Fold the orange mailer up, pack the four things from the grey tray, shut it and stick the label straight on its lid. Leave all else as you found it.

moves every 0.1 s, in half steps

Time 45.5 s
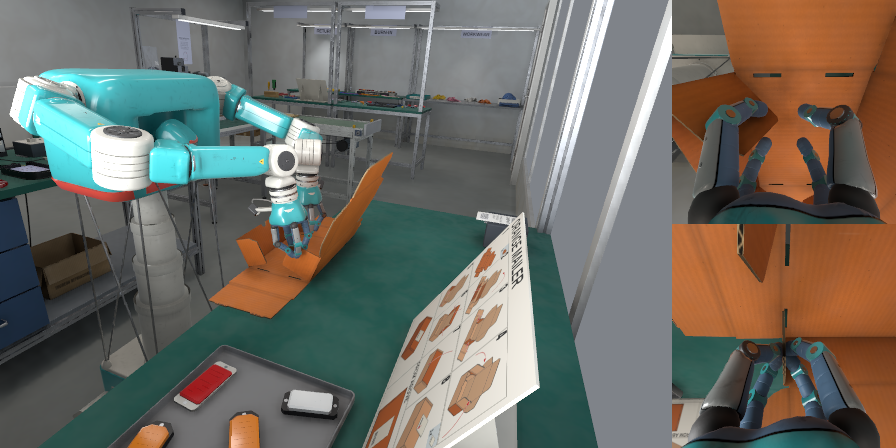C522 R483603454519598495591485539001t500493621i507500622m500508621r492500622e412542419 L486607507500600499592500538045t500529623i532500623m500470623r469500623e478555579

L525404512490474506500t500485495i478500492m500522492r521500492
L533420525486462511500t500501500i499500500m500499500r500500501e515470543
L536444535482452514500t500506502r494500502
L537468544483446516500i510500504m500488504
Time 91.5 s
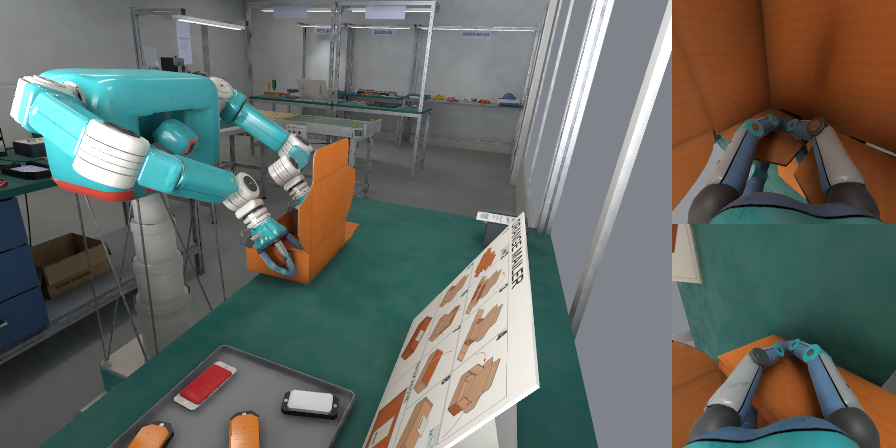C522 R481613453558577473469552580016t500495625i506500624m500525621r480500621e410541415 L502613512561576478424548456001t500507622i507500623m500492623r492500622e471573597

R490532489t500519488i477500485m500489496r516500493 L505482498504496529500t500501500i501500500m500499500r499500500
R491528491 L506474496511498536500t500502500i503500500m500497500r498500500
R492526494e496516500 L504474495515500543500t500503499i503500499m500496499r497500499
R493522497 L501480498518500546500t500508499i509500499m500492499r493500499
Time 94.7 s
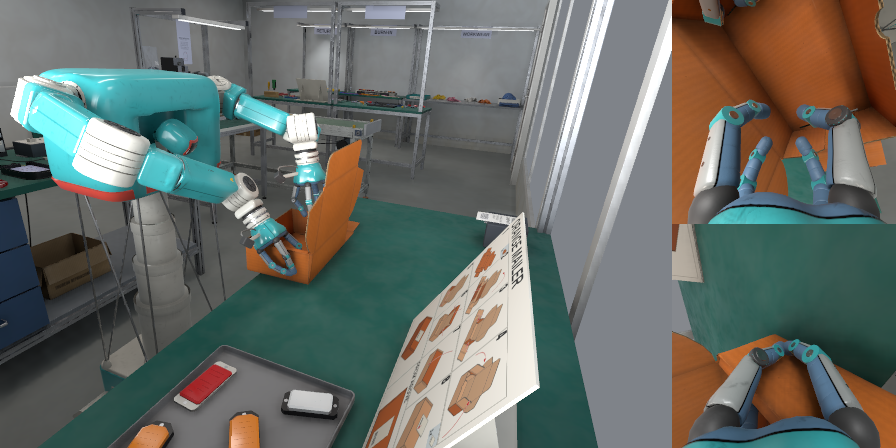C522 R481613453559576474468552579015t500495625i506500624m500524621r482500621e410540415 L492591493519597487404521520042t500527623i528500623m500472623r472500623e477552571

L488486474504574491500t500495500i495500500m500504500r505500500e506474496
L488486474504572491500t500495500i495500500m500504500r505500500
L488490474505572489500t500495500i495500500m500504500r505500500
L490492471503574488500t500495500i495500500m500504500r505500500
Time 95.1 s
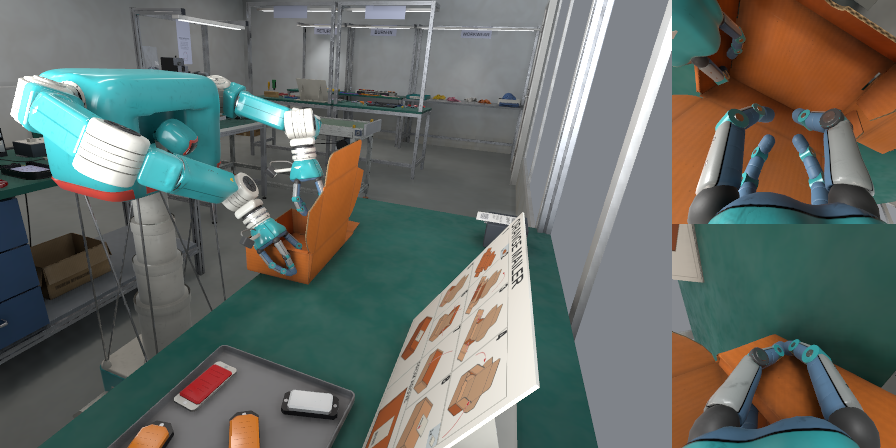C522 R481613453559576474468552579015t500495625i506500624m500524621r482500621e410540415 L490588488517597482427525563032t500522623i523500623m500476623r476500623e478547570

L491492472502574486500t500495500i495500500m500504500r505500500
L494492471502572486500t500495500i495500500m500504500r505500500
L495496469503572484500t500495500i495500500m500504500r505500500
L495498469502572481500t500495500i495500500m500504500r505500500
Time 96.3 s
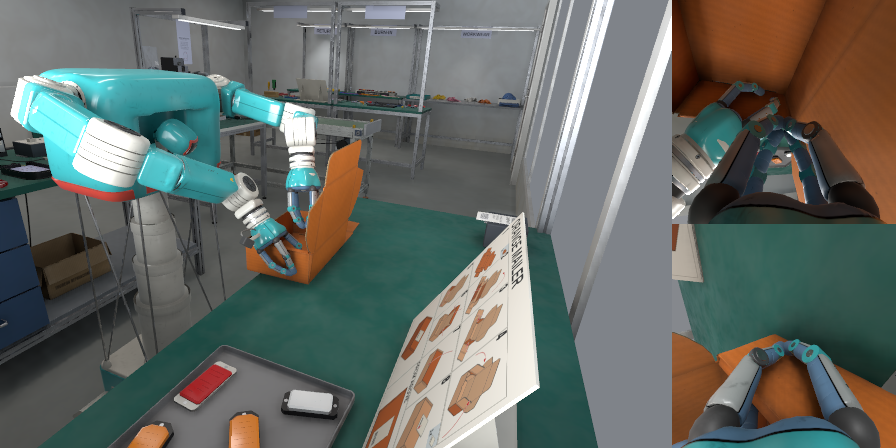C522 R481613453559576474468552579015t500495625i506500624m500524620r482500621e410540415 L488589466511592463581514557002t500506625i508500625m500491624r492500625e475541558

L501500480500540487500m500506500
Lt500495497i492500496m500504498r507500496
L501498498498502499500m500504497r508500496
Lt500495497
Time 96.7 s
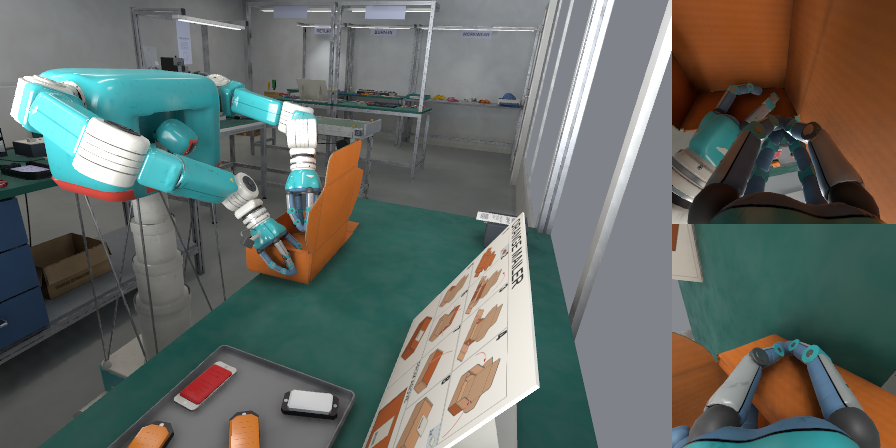C522 R481613453559576474468552579015t500495625i506500624m500524620r482500621e410540415 L488589463509591461591509541000t500506625i508500625m500492624r492500625e474541557

Lt500494496i490500495m500506496r510500495
Lt500493497
Lt500493497i490500495m500506497r510500495
L500506487502500501500t500494497
L500516462503500504500i491500495r509500495
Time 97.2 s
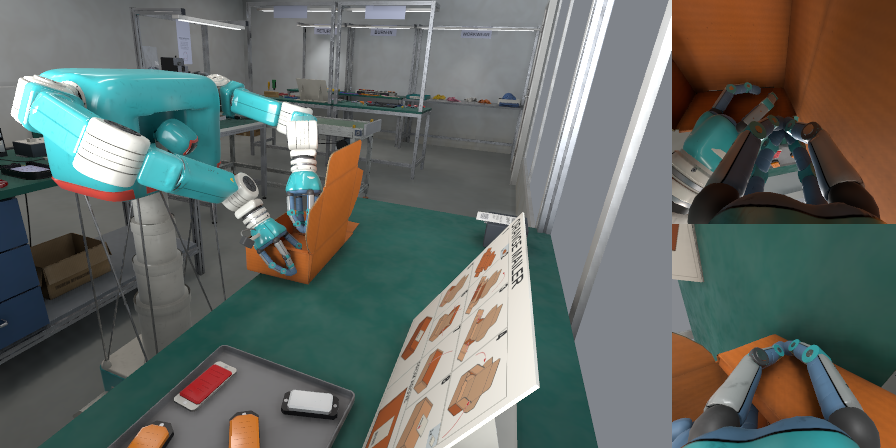C522 R481613453559576474468552579015t500495625i506500624m500524620r482500621e410540415 L489590463509592461590509542000t500506625i507500625m500493623r493500625e473541555

L499522451
L498522459
L497520474499498502500
L499516484
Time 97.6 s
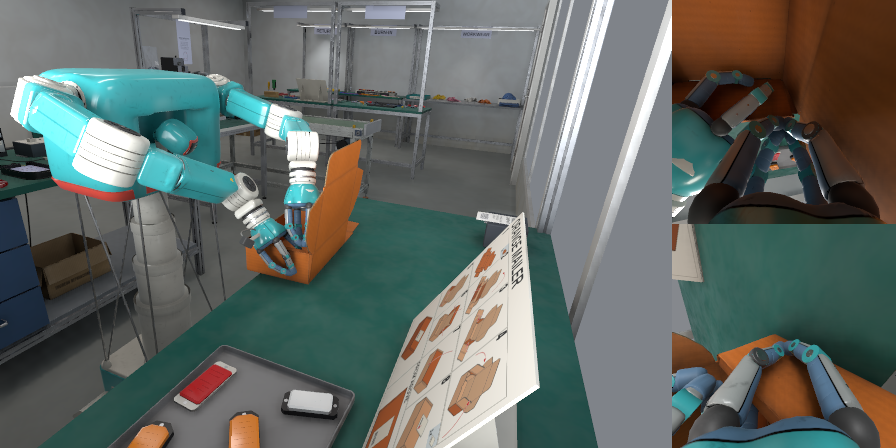C522 R481613453559576474468552579015t500495625i506500624m500524620r482500621e410540415 L488595454507592461590511542000t500506624i507500625m500493623r493500625e466542545

L498512490500500500500t500495496
Li492500495r508500495
hold
Lr508500496
Li492500496
L501500498r508500496
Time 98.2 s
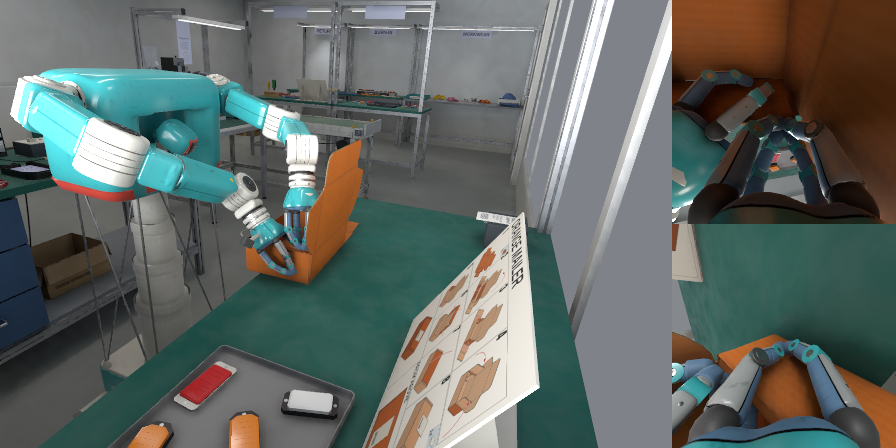C522 R481613453559576474468552579015t500495625i506500624m500524620r482500621e410540415 L488596453507592461590511542000t500506623i507500624m500493623r493500624e464543544

L499502497t500495497i493500496
L497504496r507500496
L499508497
L499512497
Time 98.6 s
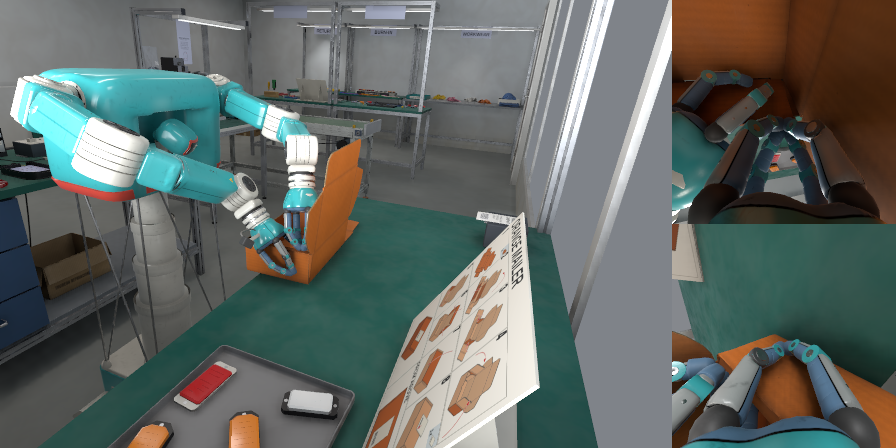C522 R481613453559576474468552579015t500495625i506500624m500524621r482500621e410540415 L488597453507592461590510542000t500506623i507500623m500493623r493500624e464543543

L499514497t500496497i494500497
R495522497 L499516497
L501520498i495500498
L502522496
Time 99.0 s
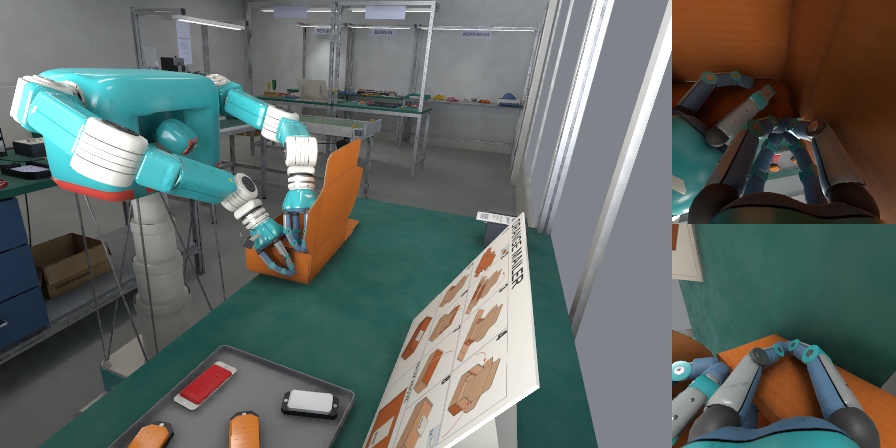C522 R481613452560576474468552579015t500495625i506500624m500524621r482500621e409540415 L487597453507592461590511542001t500507623i505500621m500492623r493500624e464543543

L502524496i497500499
Lt500486492i484500491m500518488r520500487
Lt500477484i472500478m500530475r532500473
Lt500473480i467500471m500534469r536500466
Li467500471r536500467
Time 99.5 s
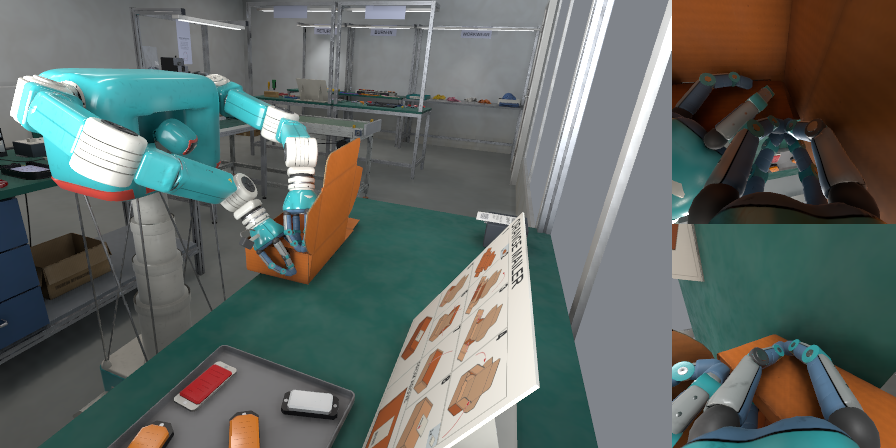C522 R481613452560576475468552579015t500495625i506500624m500524621r482500621e409540414 L488598453508592461590510542000t500505622i504500621m500494622r495500623e464544543

hold
Lt500474480i466500471
Lt500473480
L501524498r536500467
L501528498
L502532501i465500470
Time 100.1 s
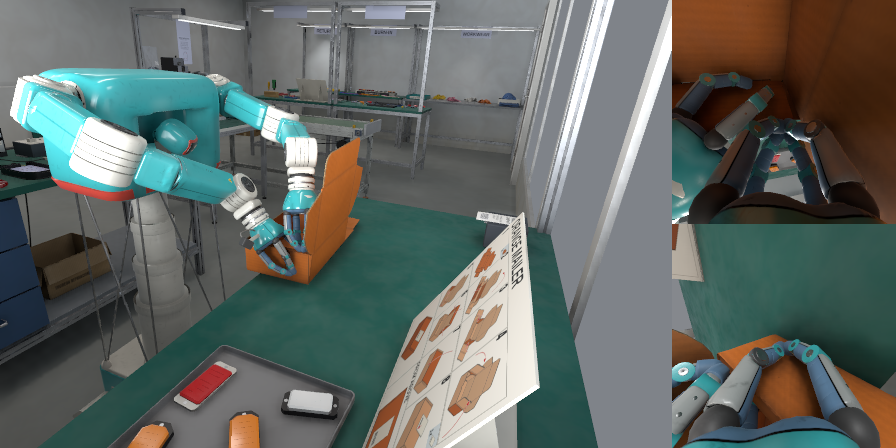C522 R481613452560576475468552579016t500495625i506500624m500524621r482500622e409540414 L488598453508591460590510542000t500505623i504500621m500494622r495500624e464544543

L502536501r537500466
L504538502
L504542502
hold
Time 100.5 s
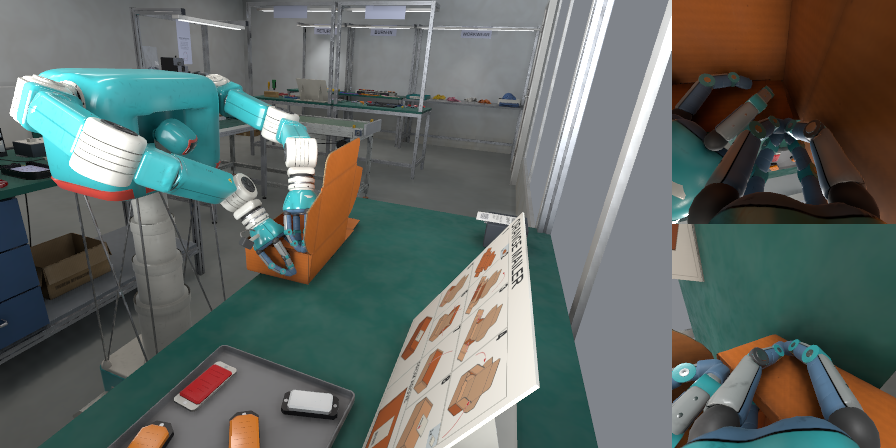C522 R480613452560576475468552579016t500495625i506500624m500525621r482500622e409540415 L488598453508591460590511542000t500505623i504500621m500494622r495500624e464544544

hold
L504544502
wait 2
R497512501497500496500t500510495i488500494m500494498r508500497 L502528501t500478485i471500477m500528477r531500473
R496502503498500499500t500501500i499500500m500499500r501500500 L501512503t500502498i497500496m500502496r505500493
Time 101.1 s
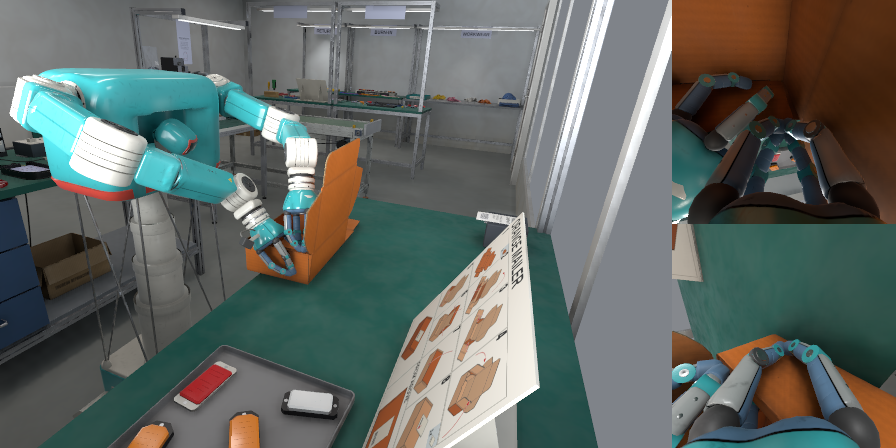C522 R480613452559577475467551580016t500495625i506500624m500524621r482500622e409540415 L488598453508591460590511542000t500505623i504500622m500494622r495500624e465544544

R496500503t500499500i501500500m500502500r499500500 L498494508t500530503i531500504m500466503r471500502
R497500501497500496500t500498499i502500499m500503500r498500499 L497474516t500546501i552500502m500452501r451500500
Rt500497499i503500499m500504500r496500500 L495458542502500496500t500544500i551500502m500456501
R498496499t500487500i510500499m500509501r491500500 L499460572504500495500t500534496i547500497m500473498r468500498e554480577
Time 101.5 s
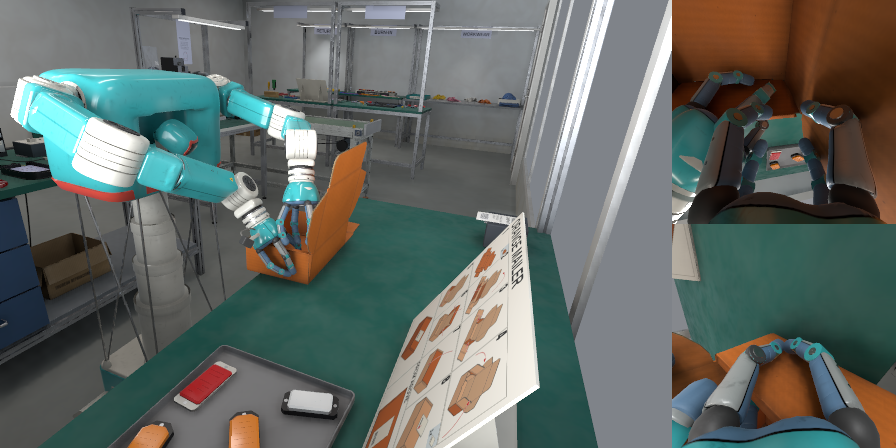C522 R480613453558577475467551579023t500491626i509500624m500527621r480500622e410539415 L487593457508592461590510542070t500539625i531500624m500456625r458500626e469542550

R496482500506504505500t500475498i519500499m500519501r479500500 L503472599505498494500t500530493i541500494
R489464504516508517500t500474497i525500499m500526501r474500500 L506474612503498490500t500522494i515500497m500494499
R489442490522516528500t500478498i528500500m500529501r472500501 L502486630506500487500t500513495i499500500
R495426478530518539500t500479499i526500500m500525501r476500501 L502504648513504486500t500497501i492500502m500511501
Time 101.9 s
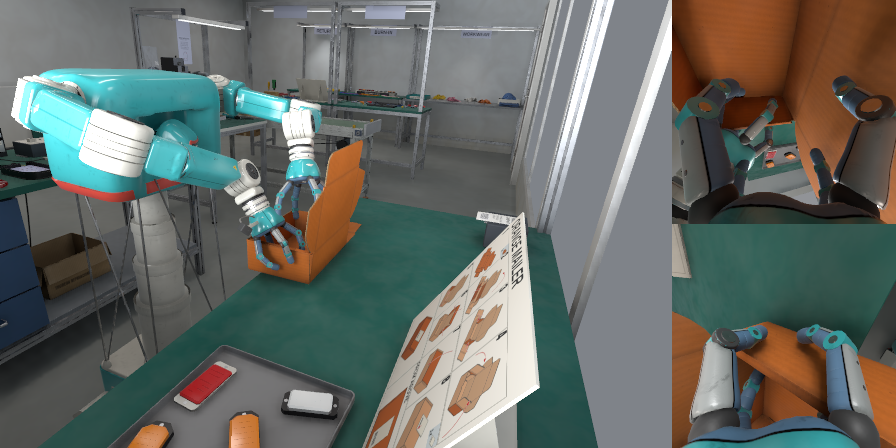C522 R477607455547584474467545583074t500464623i532500623m500552623r455500623e411534416 L489586478516591462588504547126t500570618i564500621m500428620r443500624e480539571

R498416514539508548500m500514500r487500500 L508508637508506484500t500489504i493500502m500518503
R495430538532504553500m500504499r496500499 L507496623503502484500t500488504m500507501
R511454570526500548500m500497499r503500499 L506494621504500487500t500492503m500502501
R523484591519498540500m500495500r505500500 L507496619504498487500m500499500
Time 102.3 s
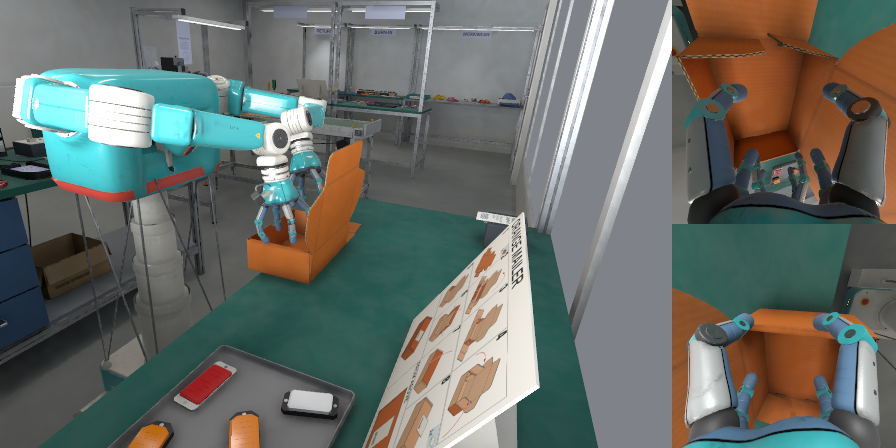C522 R478593463514599494461511592100t500450623i549500623m500564623r444500623e416526421 L491587506526590466588493547101t500559622i557500623m500444623r443500624e483538598

R520534578511500528500m500494500r506500500 L508500617503498484500m500499500
R513574551506500514500m500493500r505500500 L506504618500498482500
R507588523m500493500 L501512614498496481500
R501582507502500501500m500493500e505544522 L501520614498496481500
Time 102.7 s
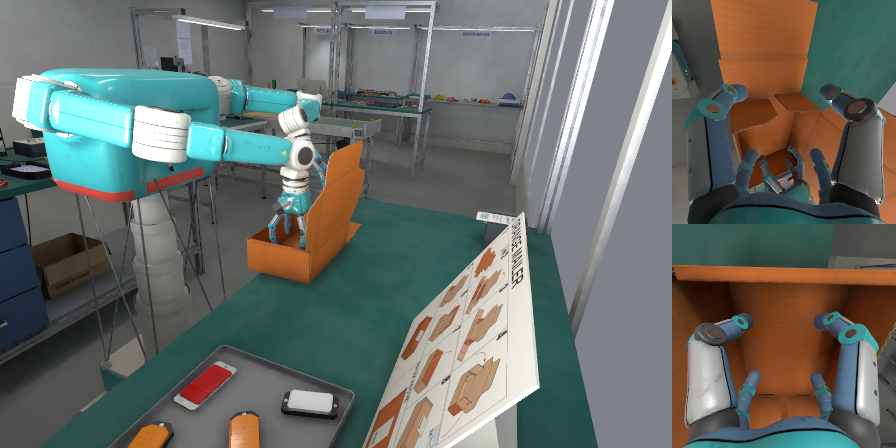C522 R481606475500600500460500592093t500450623i549500623m500556623r449500623e423536435 L493588532538586466585481549100t500557623i557500623m500443623r443500624e478536623

R499564502m500493500 L500524615496496480500
R499546502t500501500 L501528614497496479500e435482602
R499532502 L506538603496496480500e435482589
R498524499m500499500 L510548589495496482500
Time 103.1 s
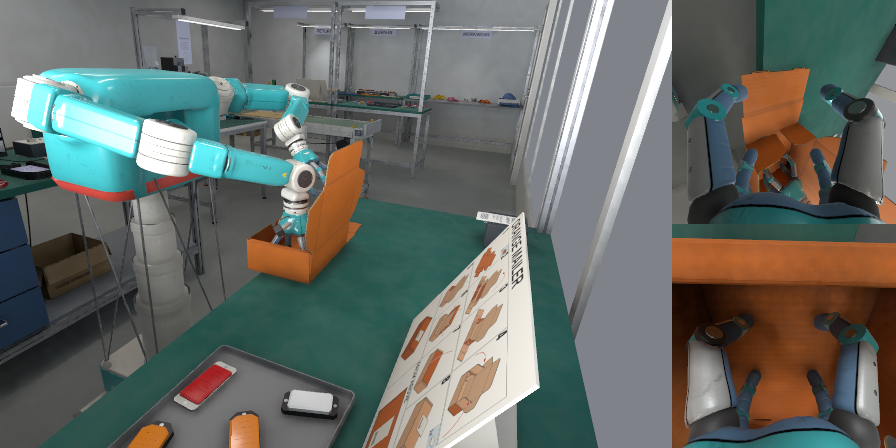C522 R481617476500600500460500592087t500450623i550500623m500550623r450500623e423542438 L494595557551578465580470552100t500557623i557500623m500443623r443500624e464533645

R498516499 L514548569495496487500
L513542546497498492500
L508526524
Rr501500501 L503508508499500497500
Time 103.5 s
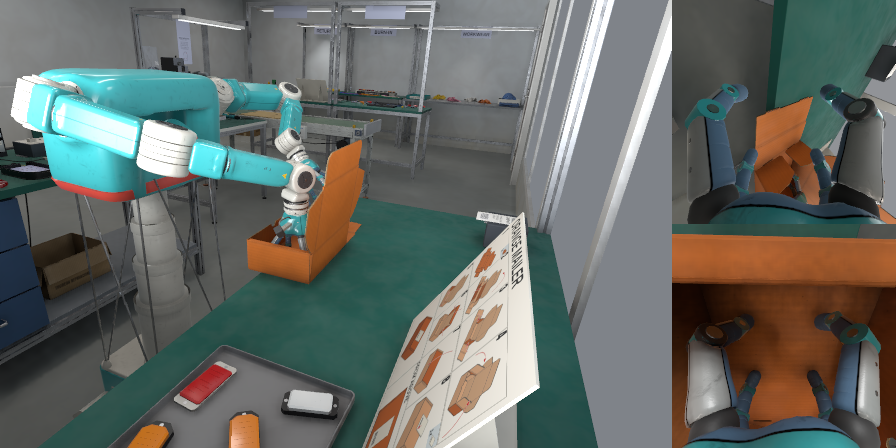C522 R481617476500600500460500592086t500450623i550500623m500550623r450500623e423542439 L496604568557574464577466554100t500557623i557500623m500443623r443500624e457534653

Ri500500501
hold
Rm500499501
Rt500499500
L501496498
L504496497
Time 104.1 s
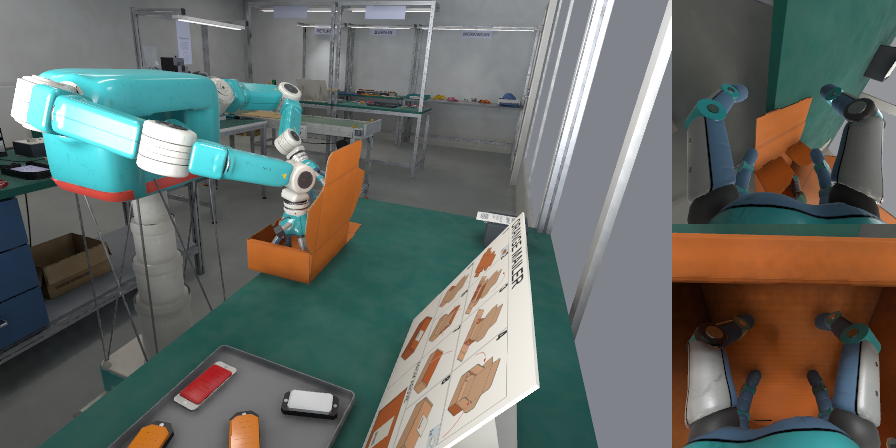C522 R481617476500600501460499592087t500450623i550500623m500550623r450500623e423542438 L496604568558573464577466554100t500557623i557500623m500443623r443500624e457534653

Ri499500502
hold
Rt500501500 L500498500
hold
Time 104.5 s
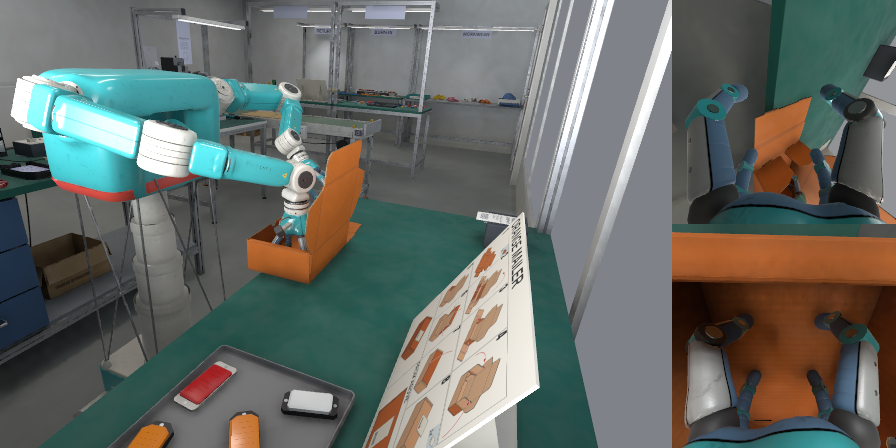C522 R481617476500600500460499592087t500450623i550500623m500550623r450500623e423542439 L496604568558573464577466554100t500557623i557500623m500443623r443500624e457534653

Rm500498500 L506512501
Ri499500501 L516536503500504500500
R496518498 L519548502
L511548501
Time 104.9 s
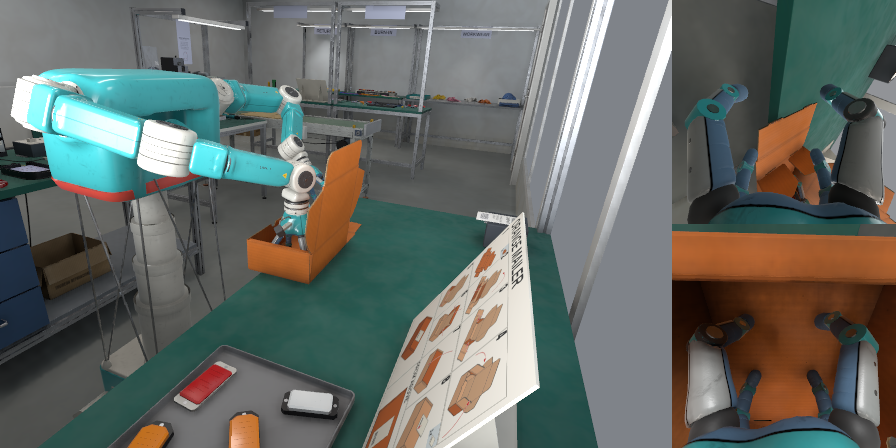C522 R481617476500600500460500592086t500451623i550500623m500550623r450500623e423542439 L499610569557573463578466552100t500557623i557500623m500443623r443500624e457538652

Ri498500501 L505540498
L503532499
L511520496
L522508491
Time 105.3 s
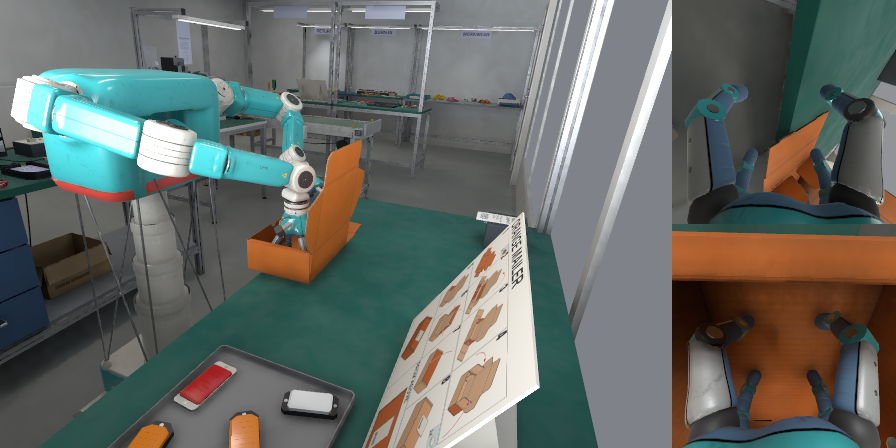C522 R481617476500600500460500592086t500451623i550500623m500550623r450500623e423542439 L500618568557573463578466552100t500557623i557500623m500443623r443500624e458543651

L530500488
L531498486
L526490488499500502500
L512478494496500503500
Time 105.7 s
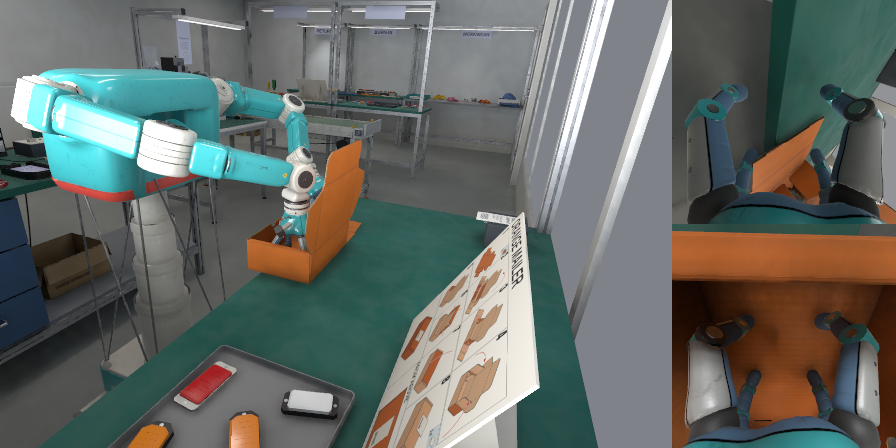C522 R481617476500600500460500592086t500451623i550500623m500550623r450500623e423542439 L506617566557573463578466552101t500557623i557500623m500443623r443500624e461544648

Rr500500501 L502462496494500504500
L498448495491500505500
Ri497500501 L499440488488502507500
Rm500497500 L497436479486502511500
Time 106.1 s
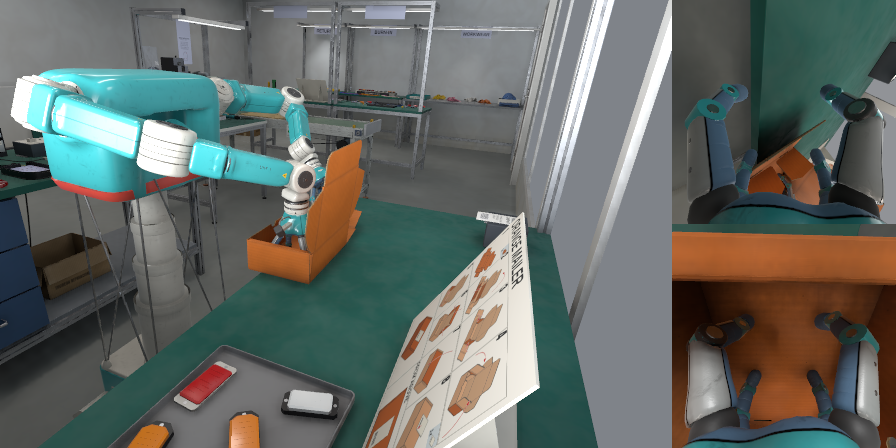C522 R481617476500600500460500592086t500451623i550500623m500550623r450500623e423542439 L506609565555573459579471554101t500557623i557500623m500442623r443500624e460536650

L497438470489502514500m500502501
L494442462491504514500
Rm500498500 L493446454494504513500
L491452449496502513500m500504501
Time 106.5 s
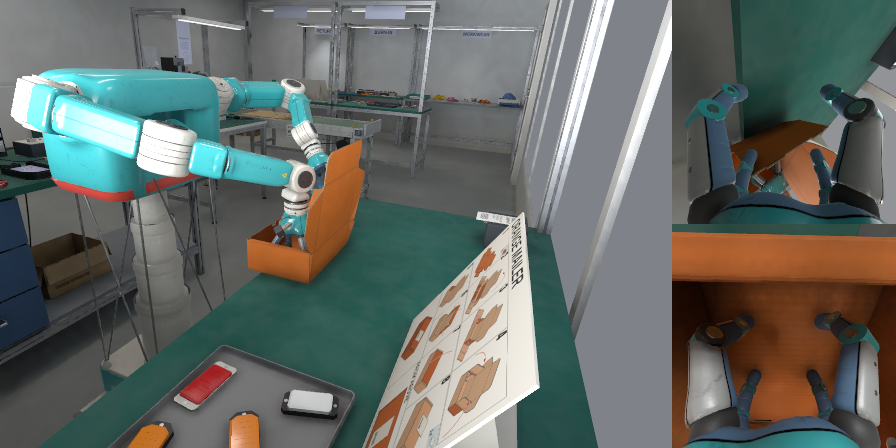C522 R481617476500600500460500592085t500451623i550500623m500549623r450500623e423542439 L504595556546574451583484554101t500557623i557500623m500443623r443500624e462529648

L491462445501504512500m500503500
Rt500499500 L496472445507504508500
L499478442513502504500
Rm500499500 L499480442514502502500m500499500
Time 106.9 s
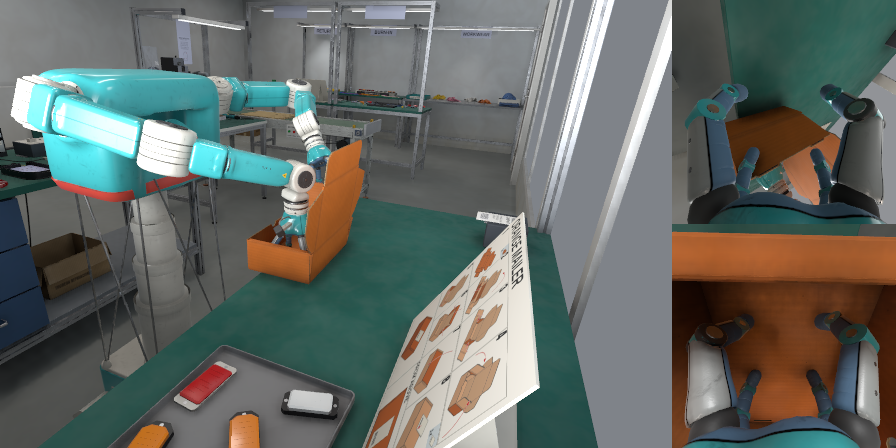C522 R481617476500600500460500592085t500450623i550500623m500549623r450500623e423542439 L503588544540579454585487551097t500557623i557500623m500446624r443500624e470529638

L497484441515502501500m500498500e541498433
L495490440518502500500m500497499
L491492440518500500500
Ri496500501m500500501r499500500 L486496442514500498500m500497499
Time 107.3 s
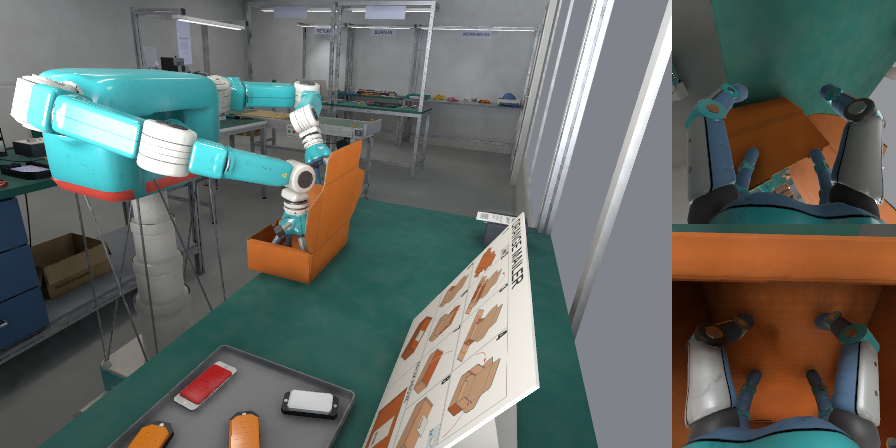C522 R481617476500600500460500592086t500450623i550500623m500549623r450500623e423542439 L502586533539584462586482548099t500557623i557500623m500445623r443500624e478529622

L483502443511500496500
L483508443512500494500
L486508456511500496500
Rm500501500 L493504477m500496500
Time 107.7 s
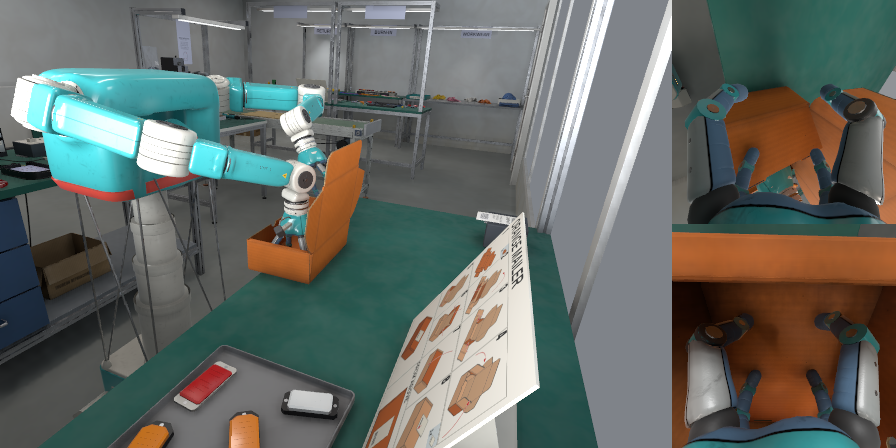C522 R481617476500600500460499592086t500450623i550500623m500549623r450500623e423542439 L498586521542586470585474545097t500557623i557500623m500446623r443500624e483530607

Lm500494500
hold
Lm500493500
L498508490501500498500t500495500i495500500m500504500r504500500
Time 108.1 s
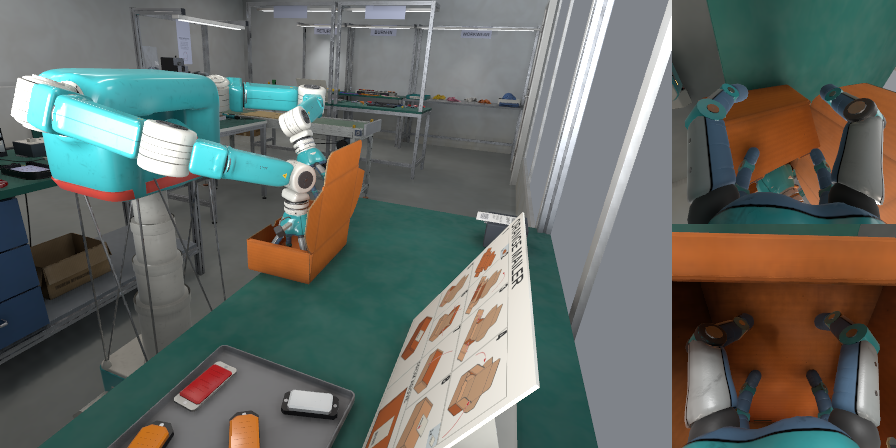C522 R481617476500600500460500592086t500450623i550500623m500549623r450500623e423542439 L498587519542586472585474545098t500557623i557500623m500446623r443500624e483530606

L494522475503498493500
R496516498m500502500 L493532468503498488500t500495500i495500500
L496538471502498486500i495500500m500505500r504500500
R496516498 L500542482503498484500t500498500i495500500m500505500r504500500
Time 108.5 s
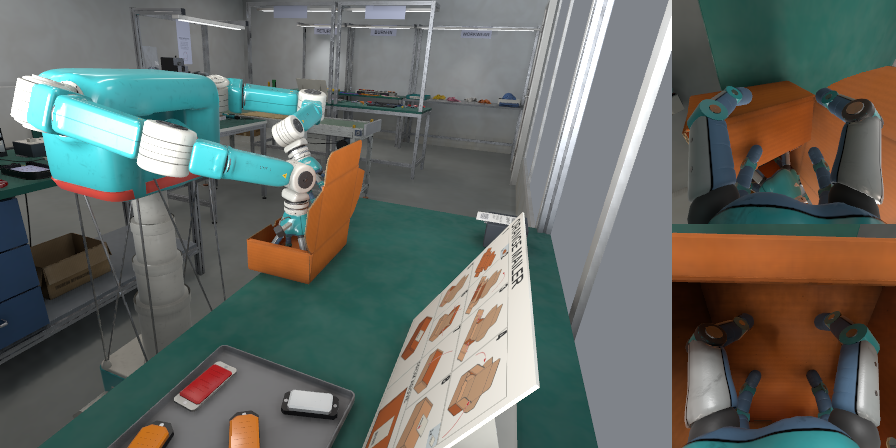C522 R481617476500600500460500592086t500450623i550500623m500549623r450500623e423542439 L496592514548583474583466545085t500552623i551500623m500453623r447500624e484535598

Rm500502501 L504542491504498482500t500498500i495500500m500505500r504500500
L509540500503500484500t500497500i495500500m500505501r504500500
Ri496500502r500500501 L511540505502500487500t500497500i495500500m500505501r504500500
L513538506501498489500t500497500i495500500m500505501r504500500
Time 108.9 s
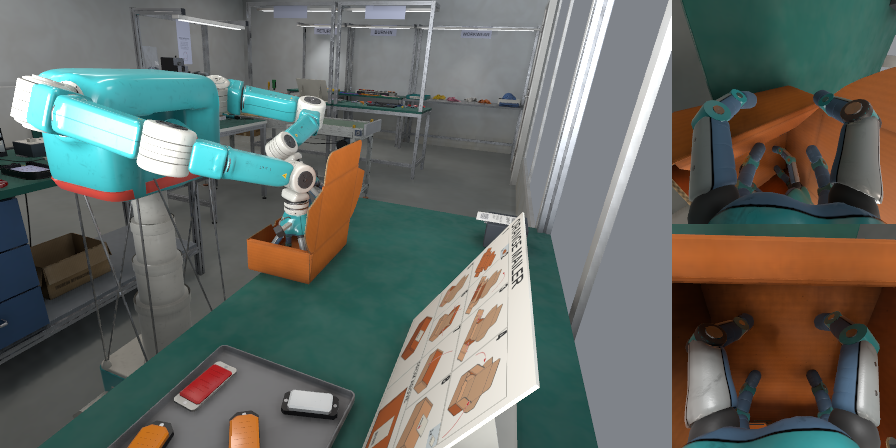C522 R481617476500600500460499592086t500450623i550500623m500549623r450500623e423542439 L497599512557579475579457544078t500549623i546500623m500458623r451500624e483541595

L514534507498498490500t500496500i495500500m500505500r504500500
Ri496500501 L516526508499500493500t500496500i495500500m500505500r505500500
Rm500503500 L518520509500500496500t500495500i495500500m500505500r505500500
L517514506t500495500i495500500m500505500r505500500
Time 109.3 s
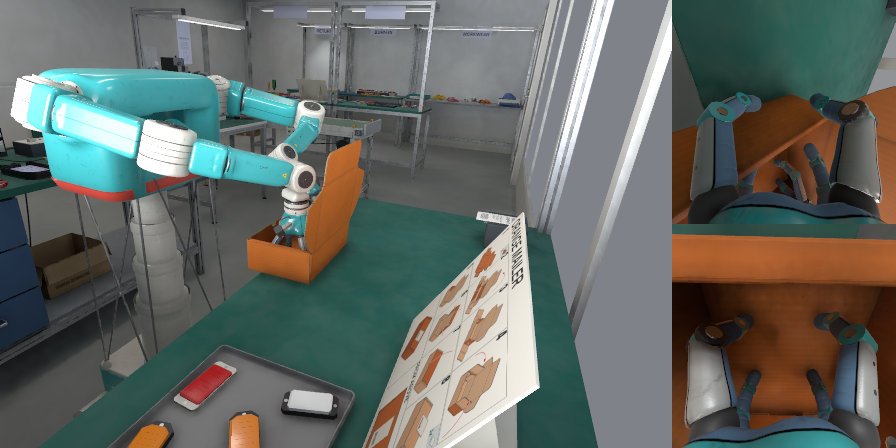C522 R481617476499600500460500592086t500450623i550500623m500549624r450500623e423542439 L500606513561575474576453545068t500544623i540500623m500462623r457500624e482545595

L512514503t500495500i495500500m500505500r505500500
L506510501t500495500i495500500m500501500r505500500
L505506498t500495500i495500500r505500500
Lt500495500i495500500r505500500
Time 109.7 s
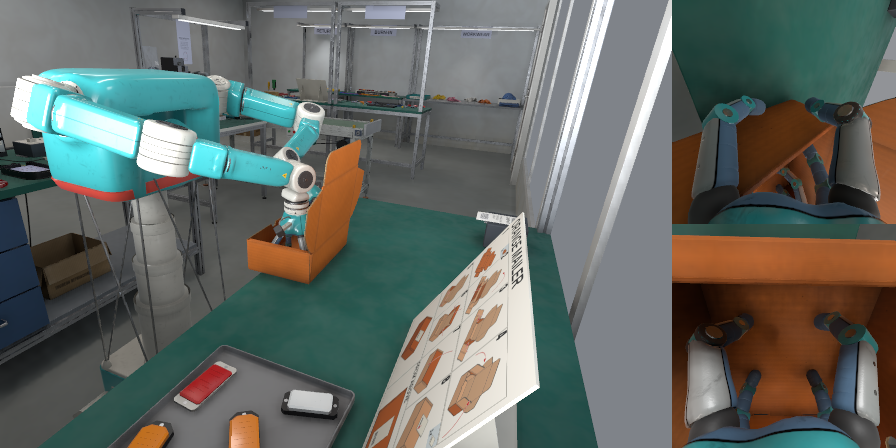C522 R481617476499600500460500592086t500450623i550500623m500549624r450500623e423542439 L502608514562574474576453545061t500538623i535500623m500463623r462500624e482546596

Rm500503499 L504502500t500495500i495500500r506500500
Rr501500500 L504502500t500494500i495500500r506500500
Ri496500500 L505502498t500494500i495500500m500501500r506500500
Rm500499500 Lt500494500i495500500m500501500r506500500
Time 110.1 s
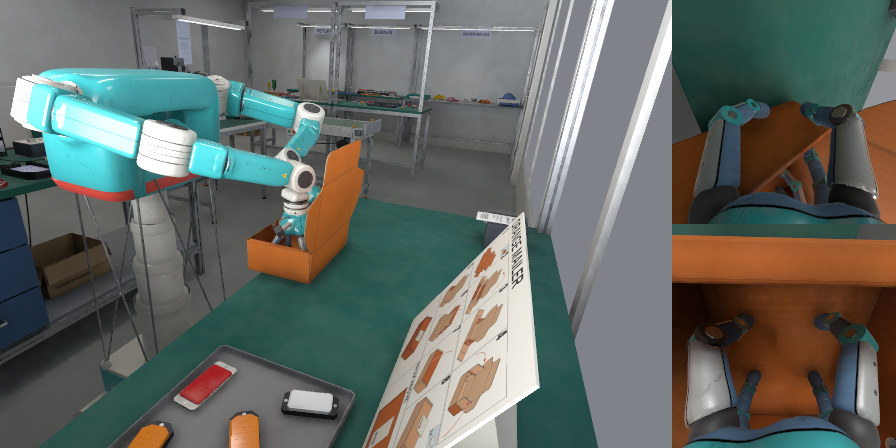C522 R481617476500600500460500592089t500450623i550500623m500552623r450500623e423542439 L502609513562574474576453545055t500531623i529500623m500462623r469500624e482546595

L505502498t500494500i495500500r506500500
Ri496500501 Lt500494500i495500500r506500500
Rm500497501 L504500500t500494500i495500500m500501500r506500500
L505500498t500494500i495500500r506500500
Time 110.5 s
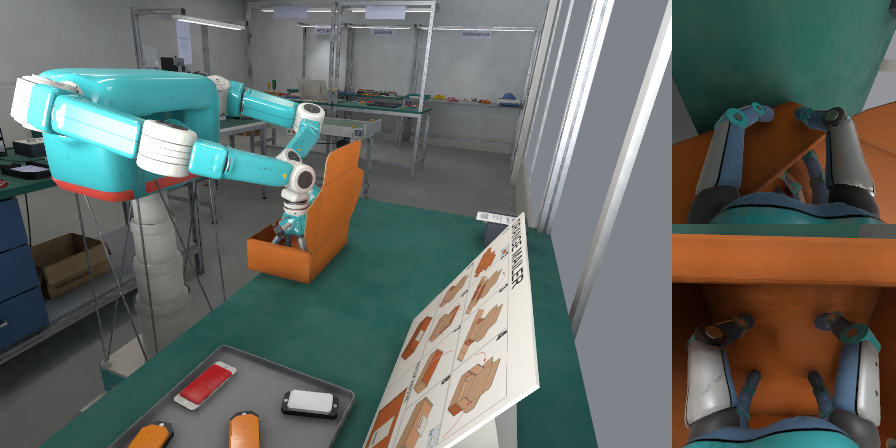C522 R481617476500600500460500592089t500450623i550500623m500552623r450500623e423542439 L503609513562574474576453545048t500524623i524500623m500462623r474500624e482546595

L505502498t500494500i495500500r501500499
Rm500496501 L504502500t500494500i495500500m500501500r500500499
Ri496500502 L506502501t500494500i495500500
Lt500494500i495500500
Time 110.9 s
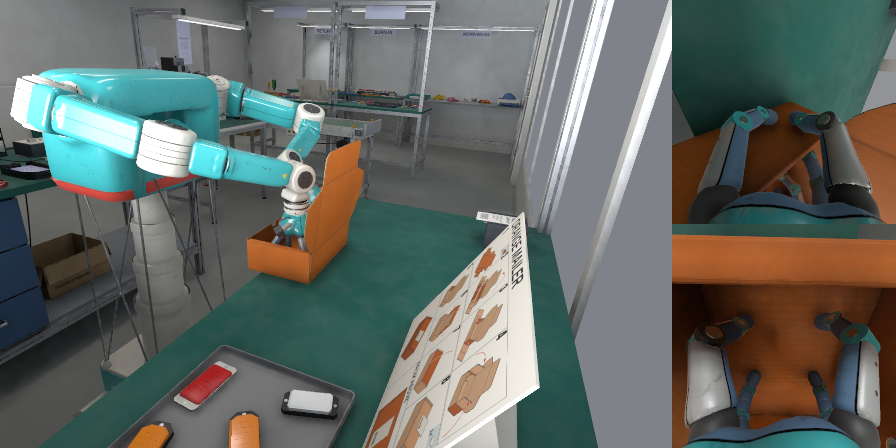C522 R481617476500600500460499592089t500450623i550500623m500552623r450500623e423542439 L504609513562574474576453545042t500517623i519500623m500462623r475500623e482546595

Rm500495500r502500501 L504502500t500494500i494500500
Lt500500499i494500500m500501500
Rm500495500 L503502499i494500500m500501500
Rm500496500 Lt500493497i493500496m500508499r508500498
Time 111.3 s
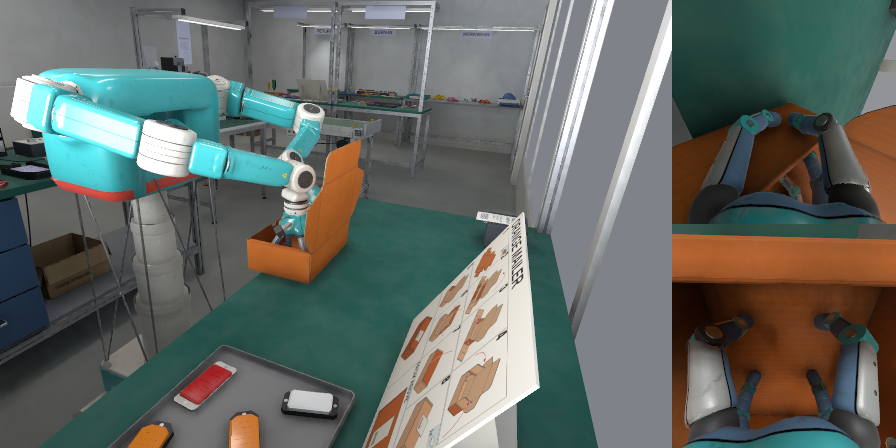C522 R481617476500600500460500592086t500450623i550500623m500549623r450500623e423542439 L504609513562574474576453545040t500515623i514500625m500461623r474500623e482546595

Rm500497500 L503504499t500483492i481500488m500523494r521500491
Lt500476486i470500477m500535486r532500482
Rm500499500 Lt500476484i469500475m500538484r534500479
Lm500536484r534500479
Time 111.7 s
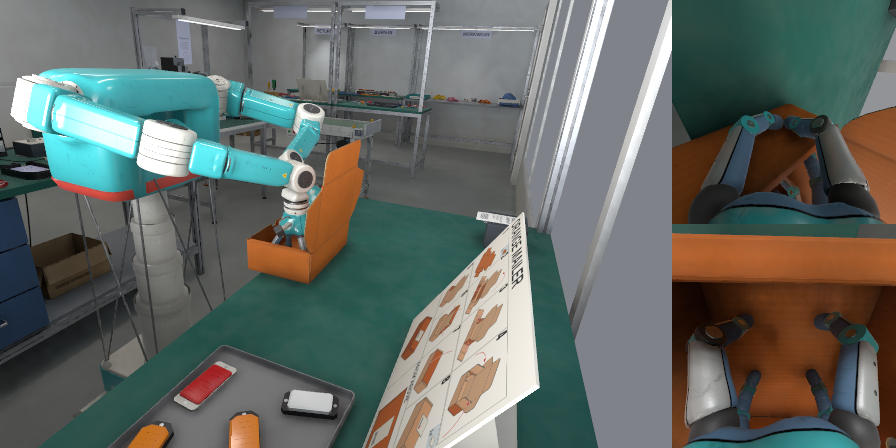C522 R481617476500600500460500592085t500450623i550500623m500548623r450500623e423542439 L505609513562574474575453545024t500509622i510500622m500471621r477500622e482546595

Lm500530486
Rm500500501 Lt500481486i473500478m499518492
Lt500483488i476501481m499509497r527501483
Ri496500501m500501501 Li476501480m499508497r527501482
